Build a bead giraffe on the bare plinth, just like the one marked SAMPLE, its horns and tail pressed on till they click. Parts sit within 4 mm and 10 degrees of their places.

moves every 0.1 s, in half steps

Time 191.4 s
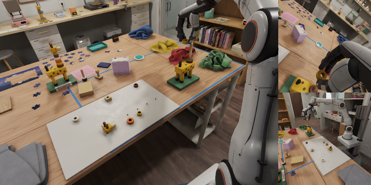C539 R557577457498600503444496582028t521539677i534588679m508588678r486560580l469560573e566531330

R551494512500502500500
R522520506
R506522500
hold
hold
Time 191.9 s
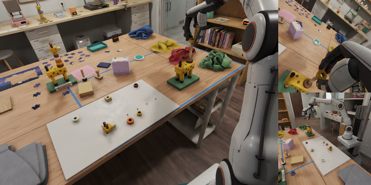C539 R565579459497600503444496583028t521539677i534588679m508588678r486560580l469560573e569532332

hold
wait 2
R498498498
R496498496
hold
hold
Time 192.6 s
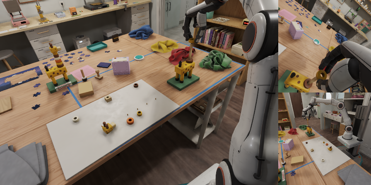C539 R564579459498600503444496583028t521539677i534588679m508588678r486560580l469560573e568532332

hold
R500508498498500500500
R500518498
R500526500498500502500
R500530498
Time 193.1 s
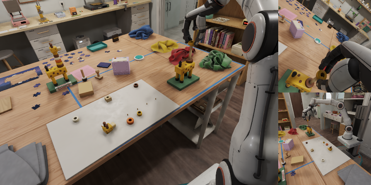C539 R564582459497600502444497583028t521539677i534588679m508588678r486560580l469560573e568532333

R500550498
R500564498
R500570498
R500566498
R500552498
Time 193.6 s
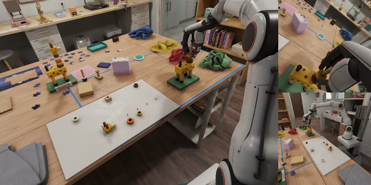C539 R564601459497600501444497583028t521539677i534588679m508588678r486560580l469560573e568532332

R500534498
R500516496
hold
R500498498
hold
Rt501513497i498492497m500496498
Rt500504499i499497499m500499499
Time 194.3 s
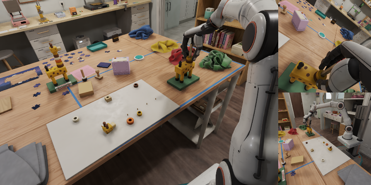C539 R564604459497600502444497583028t520538677i534588679m508588678r486560580l469560573e568532332

Rt500499500i500501500m500501500
Ri500501500m500501500
Rt501499500i500502500m500502500
Rt500498500i500502500m500502500
Rt500495500i500507500m500506500r500499502l500499502
Rt501494499i500509499m500508500r500498506l500500504
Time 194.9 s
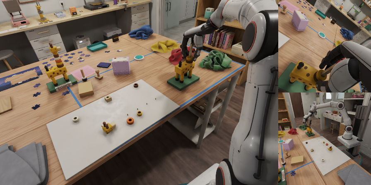C539 R564604459497600502444497583039t520533677i534594679m508594678r486559581l469559574e568532332

Rt501498499r500499505l500499505
Rt501501500i500503500r500498509l501497508
R500494498t500503500l501497505
R500480498t500502500i500499500r500499506l501498504
R498460496l501500502
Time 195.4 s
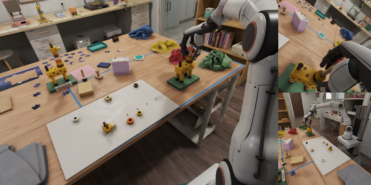C539 R564602459497600502444497583043t521534677i534599678m508599678r486557592l469556583e568532332

R489436487500498498500r500500502l501500502
R474424472500494498500m501500500
R452446450500490500500l500500501
R433482434500486500500
R426512426500482500500
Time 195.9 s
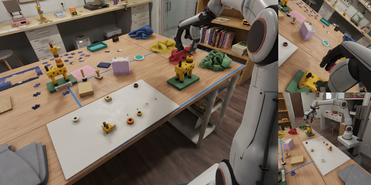C539 R553590447498600503437496578043t521534676i534599678m509599678r486557594l470556584e565528323

R426526426498482500500
R426534426498484500500
R428536428498484500500
R428536426498482502500
R428536426498482502500
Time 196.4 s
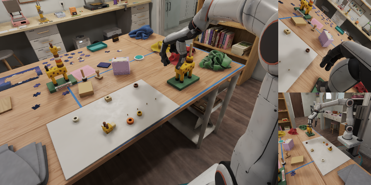C539 R533600427498600502426497567043t521534676i534599678m509599678r486557594l470556584e561523307

R428536426500484500500
R428536428500484502500
R428536428498484502500
R430536428498484502500
R430534428498484502500
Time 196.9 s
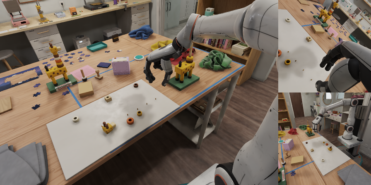C539 R513610407498600502416497555043t521534676i534599678m509599678r486557594l470556584e560522294

R428534428500484502500
R427534430500484502500
R428536428500482502500
R430536428498482502500
R430534428498484502500
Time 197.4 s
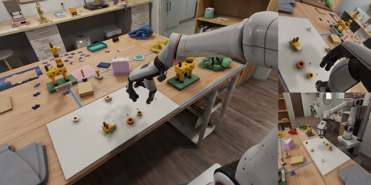C539 R496619389498600502409497542043t521534676i534599678m509599678r486557594l470556584e562522287

R431534432500484502500
R437532437500486502500
R456532454500490502500
R476528474
R491516491498498504500
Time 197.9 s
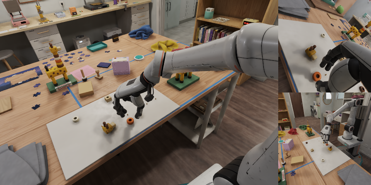C539 R482628375498600502405498533043t521534676i534599678m509599678r486557594l470556584e564523287

hold
hold
hold
hold
hold
R502500502
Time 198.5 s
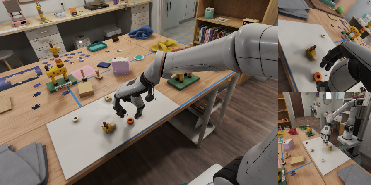C539 R482628375497600501405497532043t521534676i534599678m509599678r486557594l470556584e563522287

hold
hold
hold
R498518502
R496534504502500500500
R496542502
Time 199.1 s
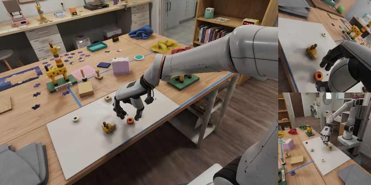C539 R481632376497600501405497532043t521534676i534599678m509599678r486557594l470556584e562522290

R500536500
R502522500
hold
hold
Rt500502500i500497500m500497500
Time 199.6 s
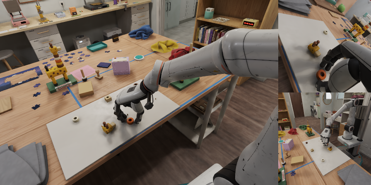C539 R481637376497600501405497532043t521534676i534598678m509599678r486557594l470556584e560522292

Rt500504500i500495500m500495500
Ri500495500
Rt500505500i500495500m500495500
Rt500505500i500495500m500495500
Rt500505500i500495500m500495500
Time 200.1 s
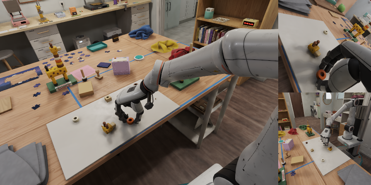C539 R481637376497600501405497532031t522537677i534590678m509590678r486557594l470556584e560522292

Rt500506500i500495500m500495500
Rt500506500i500495500m500495500
Rt500502500i500499500m500495500
R500504498t500506498i499497499m500499499
Rt500512497i499495498m499497498r500501497l501500498
Rt501518496i499493498m499495498r500500496l501500496
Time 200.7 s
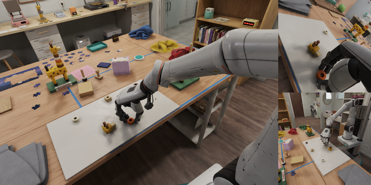C539 R481637376497600501405497532027t521538677i534587678m509586678r486557594l470556584e561522292

R500502500t502519496i499492498m499494498r500500496
R502490502r500500496l501501496
R506478506t502517496i498491497m500493497r500500496l501501496
R524464524500504502500i498490497r500501496
R547456542500508502500r499501496l500501497
